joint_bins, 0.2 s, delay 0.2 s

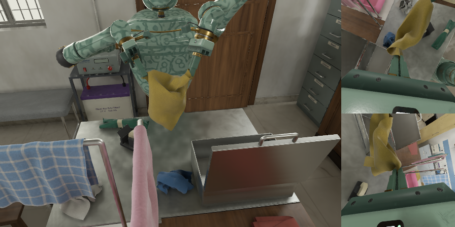R joints 98 38 -63 119 85 -89 4, 545 -64 382, 72 44 -54, 61 0 80, 3. L joints 160 26 -139 100 155 -51 -20, 538 109 378, 37 -36 -86, -91 -30 -27, 2. Torso joints 291. Base. Camera 1322 26 769, -81 0 -59, 2 100 -3

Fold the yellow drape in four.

118 135 133 131 127 142 115 10 126 121 140 115 128 94 134 7 128 128 128 128
